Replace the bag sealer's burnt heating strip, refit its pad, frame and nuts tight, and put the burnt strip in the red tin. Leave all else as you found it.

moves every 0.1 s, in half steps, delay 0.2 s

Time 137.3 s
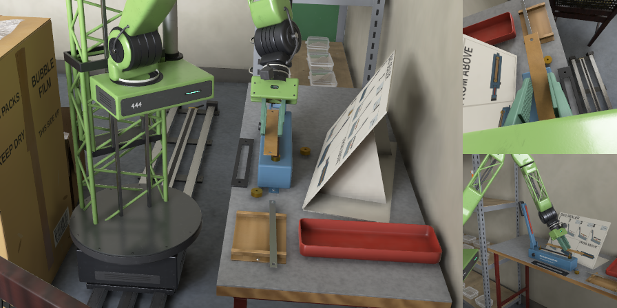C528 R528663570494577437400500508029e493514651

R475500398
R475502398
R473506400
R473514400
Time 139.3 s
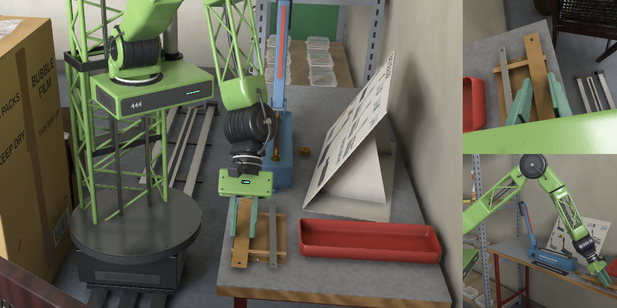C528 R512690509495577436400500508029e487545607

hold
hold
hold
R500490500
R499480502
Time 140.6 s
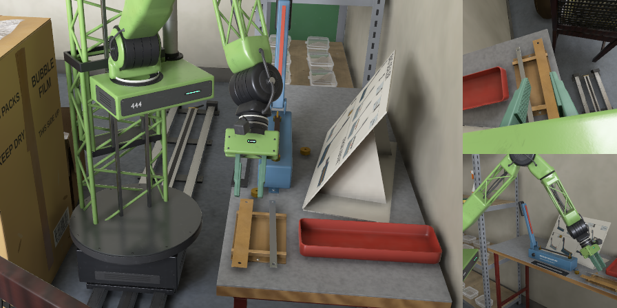C528 R515671522495576435400500508037e485531622

R527486600497500501500
R527494600497502501500
R527498600
R527500600497500501500
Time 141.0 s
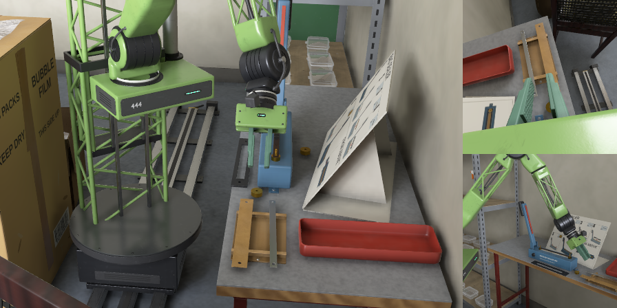C528 R521666544495574433400500508024e489522636

R527502600
R528504601499500502500
R528506598499500502500
R526508597497500501500
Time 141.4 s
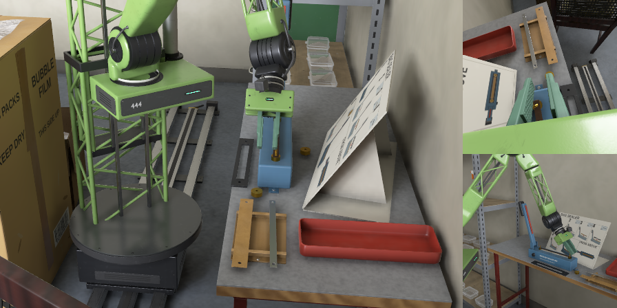C528 R527666566495573432400500508024e495517647

R523514591497500501500
R521520577
R513526552499500502500
R509530530
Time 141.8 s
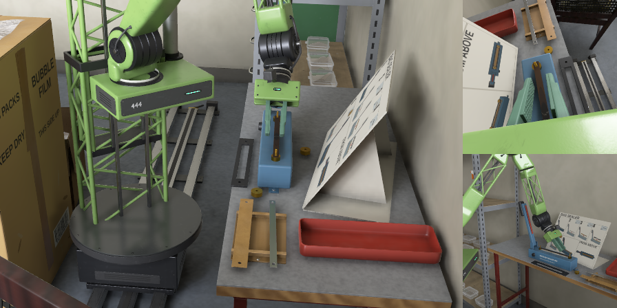C528 R532668587495571430400500508024e503516658

R504528512500500500500
R501520503
R500512500
hold
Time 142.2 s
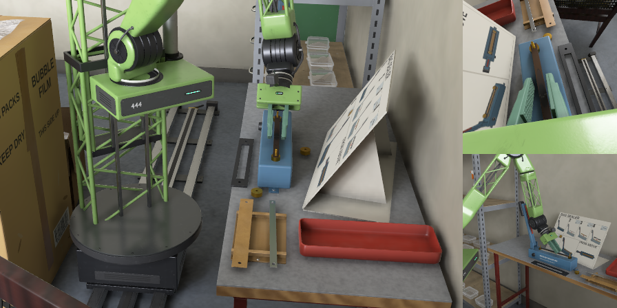C528 R534674592494571429400500508024e510519660

hold
R500500500500500500476
hold
hold
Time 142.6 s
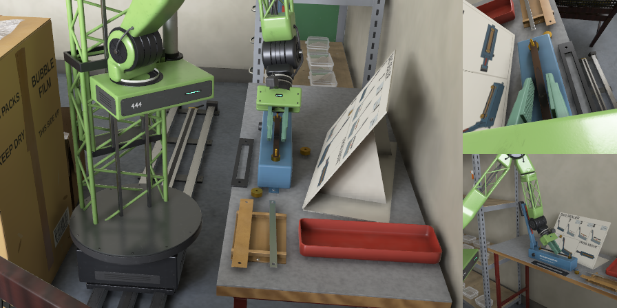C528 R534675592494571430400500508024e511520659

hold
hold
hold
hold
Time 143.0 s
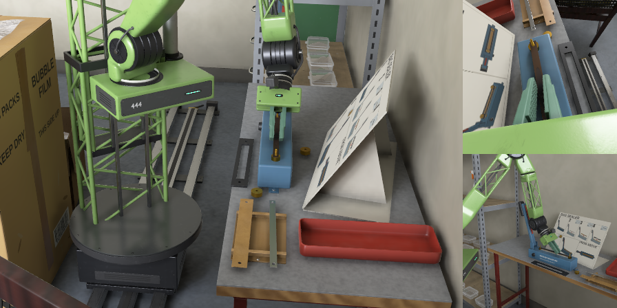C528 R534675592494571429400500508013e511520659

hold
R500490500
R500480500
R500470500
R501466498
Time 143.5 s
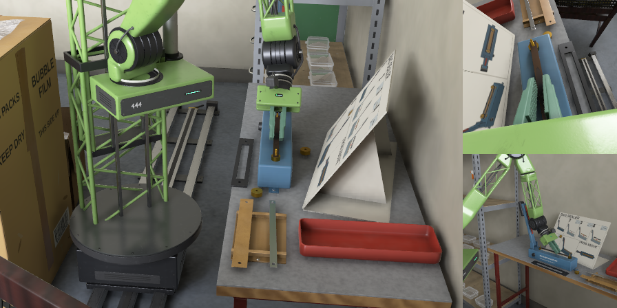C528 R534673592494571429400500508012e509518660

R500460500501500498500
R502454501501496498500
R505444496502490497500
R509432490503486495500
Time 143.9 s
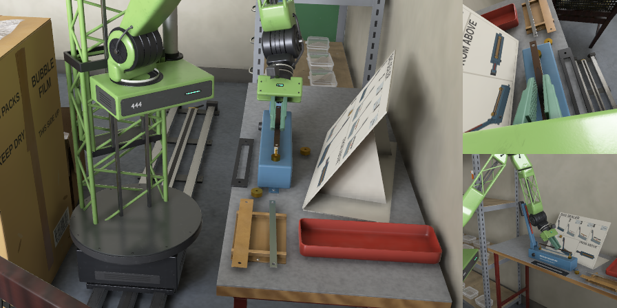C528 R534667592495571430400500508012e505514664

R516420480504482493500
R525414466506476492500
R534420450506472492500
R541430436502470494500
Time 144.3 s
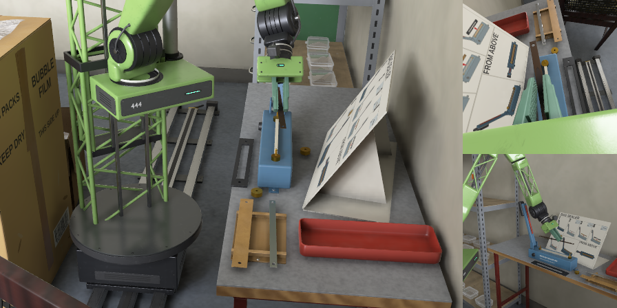C528 R536652590504572431400503498012e492505671

R549446424501470496500
R550456418501470496500
R552468412499472497500
R553476410498472499500
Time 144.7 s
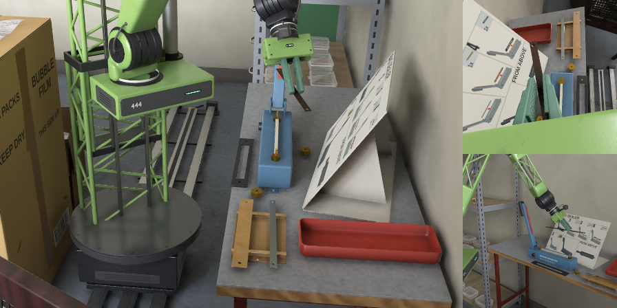C528 R545637577521574436403508477012e481501671

R556484410497472501500
R554490409497472501500
R555496407496474499500
R555500407496474499500
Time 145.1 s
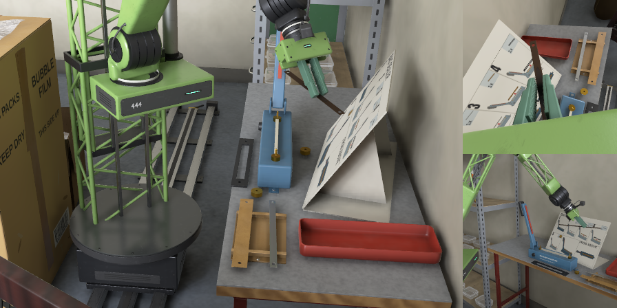C528 R557631556536573442411508454012e482507657

R557506408496470499500
R556514410496468499500
R555524412494466501500
R552534419494466501500
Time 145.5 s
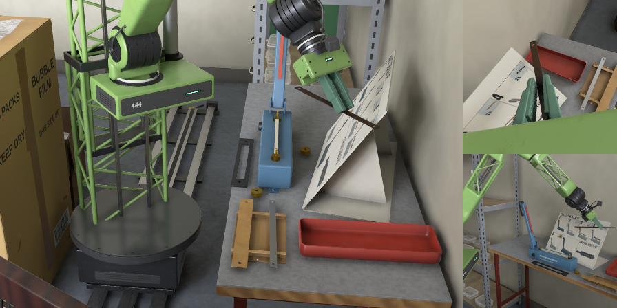C528 R567632539546572448421506439012e486515645

R545544429494464501500
R540554438494464501500
R536564447494464501500
R532574456497464501500
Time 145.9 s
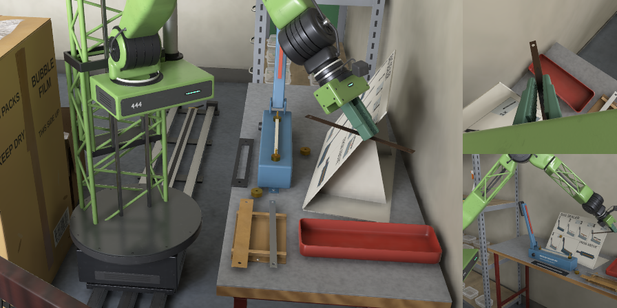C528 R578639522557571459440503420012e491528628

R526582465497464501500
R521590473499464502500
R517594482500466500500
R509592490501468498500
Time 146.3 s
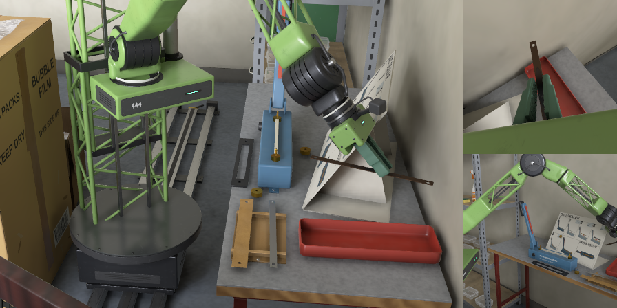C528 R585654512565571474463499407012e495545612

R505578496501474498500
R504562501501480498500
R503544502501486498500
R500532500500492500500
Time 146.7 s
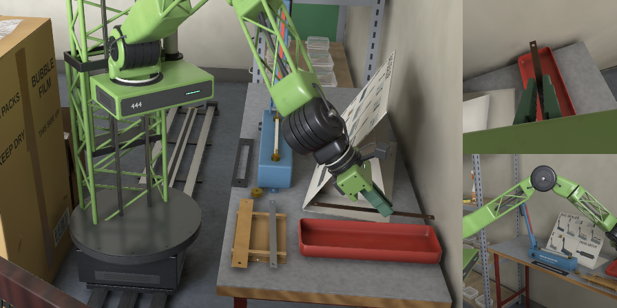C528 R587674509570571491488500401012e498564597

R499514502500496500500
R499506502
hold
hold
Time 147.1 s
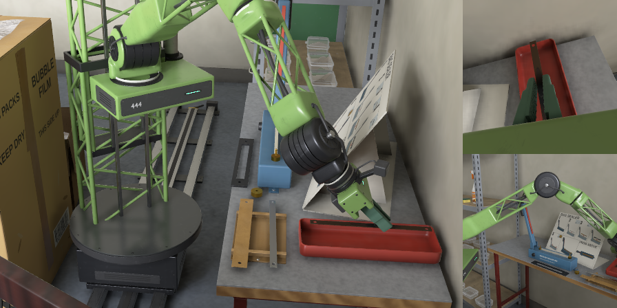C528 R588680510571571495494500400012e499568595

R499508502
R499520502
R499536502
R499546502
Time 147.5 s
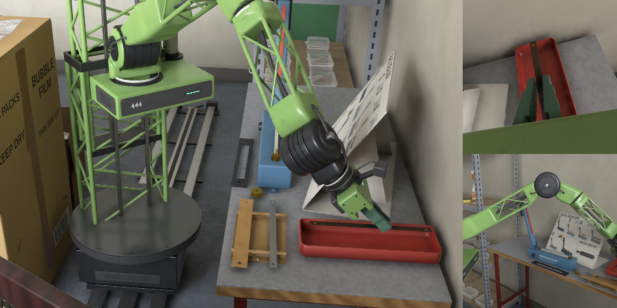C528 R587681510571571496494500400012e499569595

R499538502
R500526500500500500511
R500512500
R500504500
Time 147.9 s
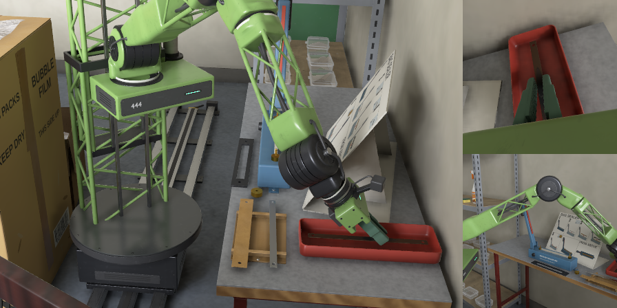C528 R587689510571571496494500400012e500572593

hold
hold
hold
R500490500
R500480500
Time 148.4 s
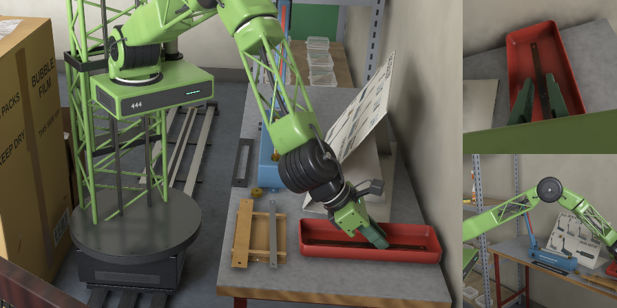C528 R587690510571571496494500400024e500573593

R500468500
R500464500500502500500
R496468499502506501500
R491476499502512501500
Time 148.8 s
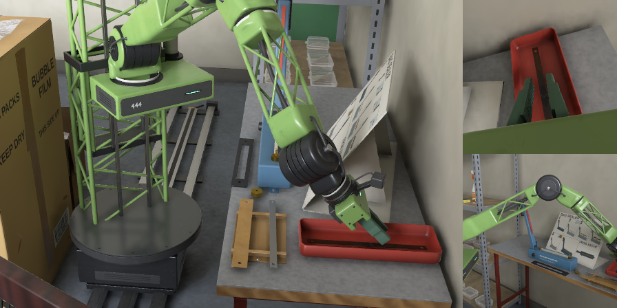C528 R587685510571571495493500400024e499571594

R481484497502522504500
R471488497506530506500
R461492498506534506500
R456496497507534504497
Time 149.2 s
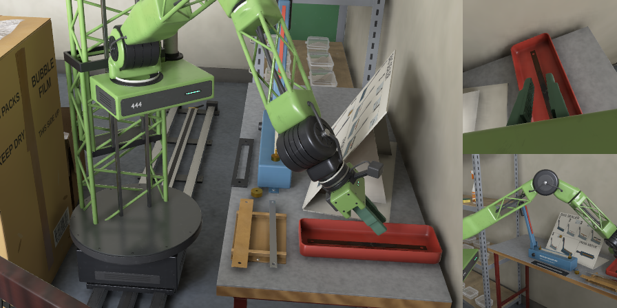C528 R583680510567573486478502403024e497563598

R453496498507536504500
R452498496506538506500
R450498500506536506500
R450500500506536506500
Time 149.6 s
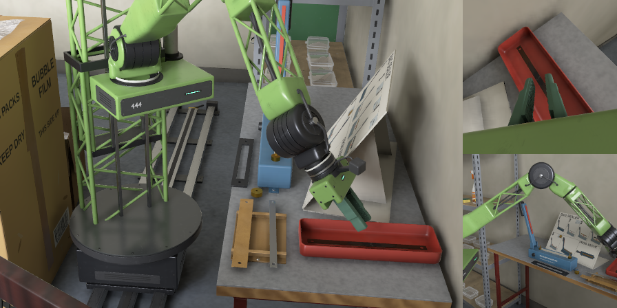C528 R573679509559576472452505412021e495555603

R448500499504538505500
R448500499502538504500
R446502497502536504500
R445502499501536506500
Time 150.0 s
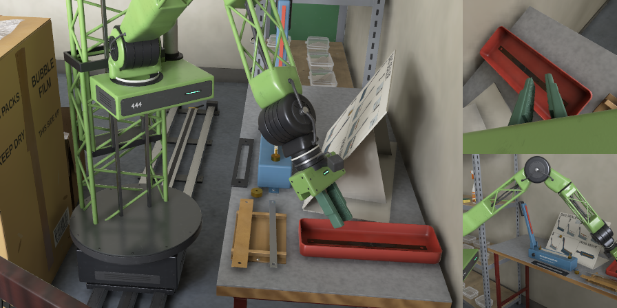C528 R563679509549578461432507427021e493550606

R445502499501538506500
R446502502501538503500
R444502501499538504500
R443504502498538503500
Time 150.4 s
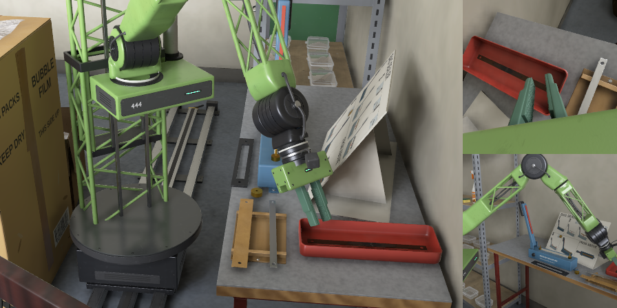C528 R551679508535580450414505448021e492546609

R445504504498538503500
R446506502496536502500
R448506501495536504500
R450506502495536504500
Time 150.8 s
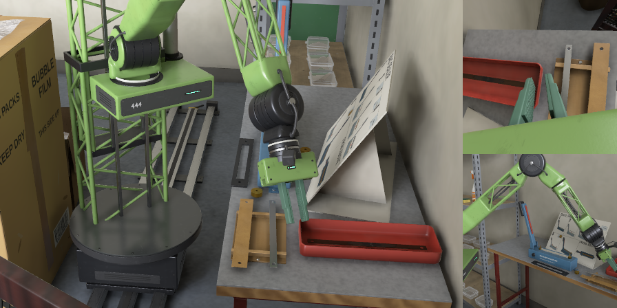C528 R539680508518579442403503475021e491543612

R460506502495530504500
R470506501496524502500
R482508502496516502500
R490508500498510503500
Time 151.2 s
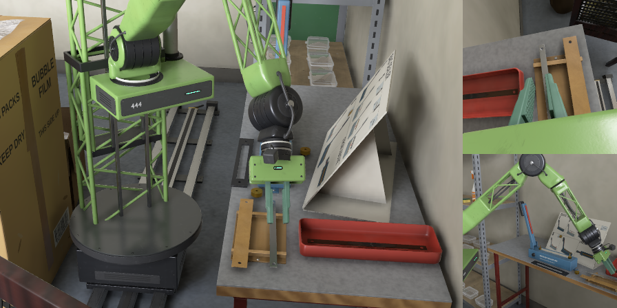C528 R529681509502577437400501498021e492543613

R496504499499506502500
hold
R500500500
hold
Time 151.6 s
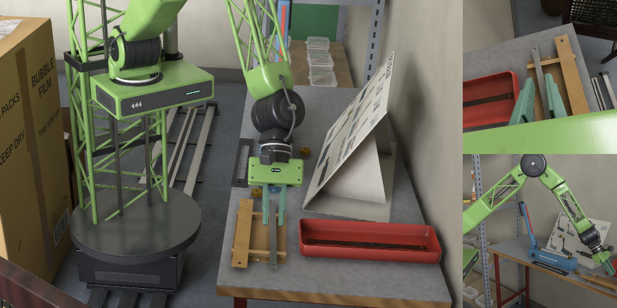C528 R527682509497576436400500505021e493544612

hold
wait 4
R500508500
R502516501
R502530501
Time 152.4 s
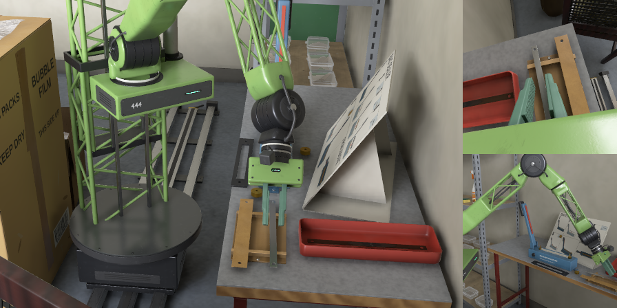C528 R527683509497576436400500505021e494544612

R502536501500498500500
R502532501
R502520501
R500510500
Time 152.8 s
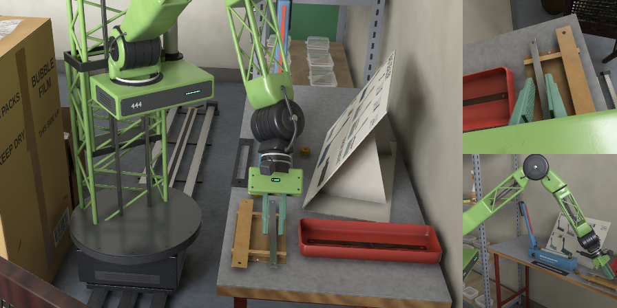C528 R528690509497577436400500504021e495548609

hold
hold
R500500500500500500479
hold
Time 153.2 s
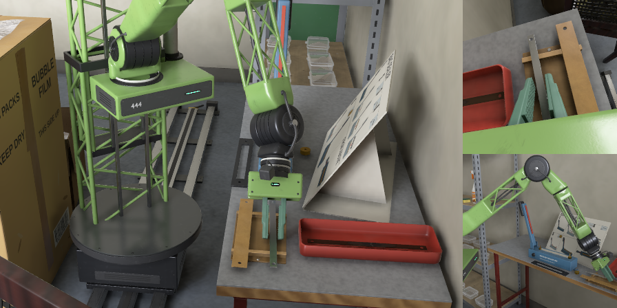C528 R528691509497577436400500504021e496549609

hold
hold
hold
hold
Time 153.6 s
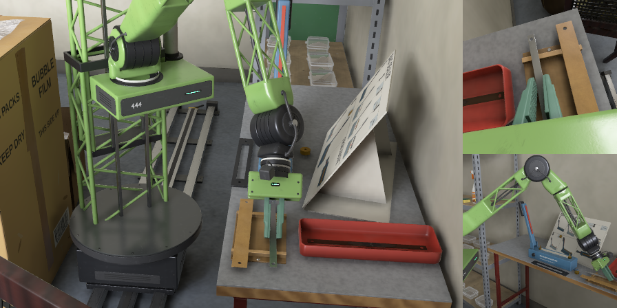C528 R528691509497577436400500504013e496549609

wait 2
R500490500
R502476501
R500458507
R502444516
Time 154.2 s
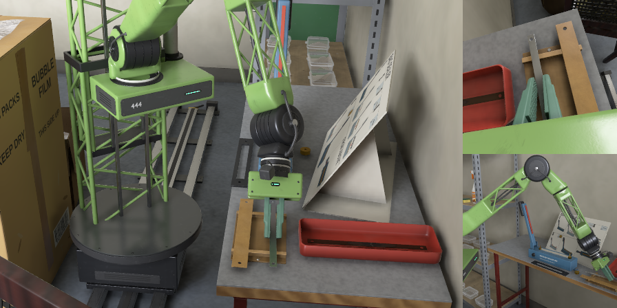C528 R528689509497577436400500504012e495547610

R503432536
R504430558500502500500
R506440581
R507454594502502501500
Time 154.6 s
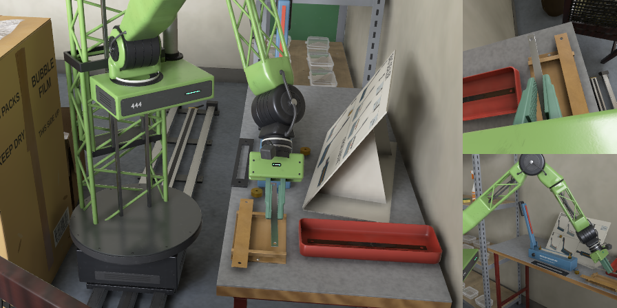C528 R528679513497576436400500504012e493540616

R507470601
R509480605
R508490607502502501500
R508496607
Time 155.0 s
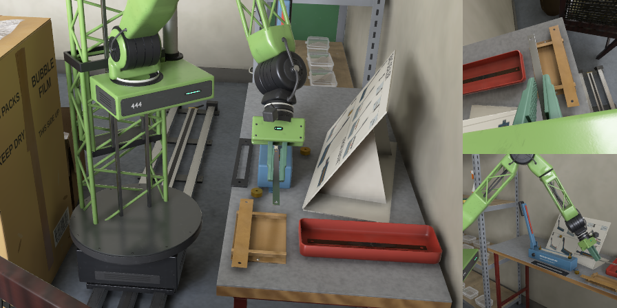C528 R530667535497576436400500505012e493525634

R508500607500502500500
R507502608
R507502608
R508504607502502501500
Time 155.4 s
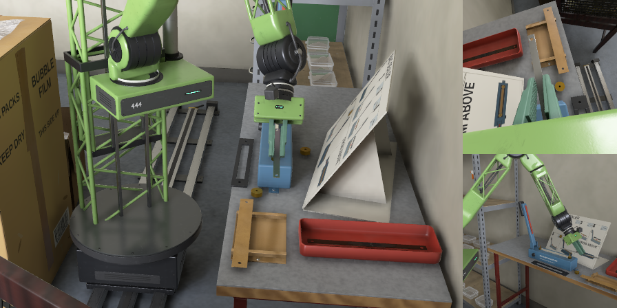C528 R531666558496576435400500506012e496518647

R510506603
R509508600
R507508587
R505512568501502498500
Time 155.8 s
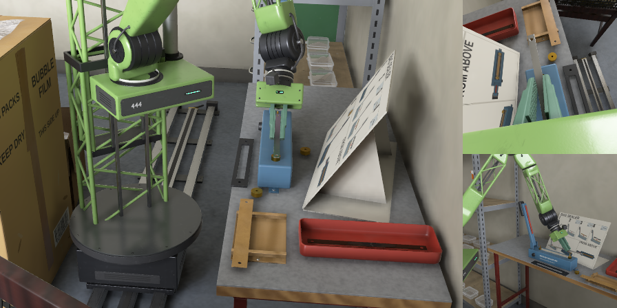C528 R533667579495576436400500507012e499515656

R502514540
R502516518
R501512506
hold
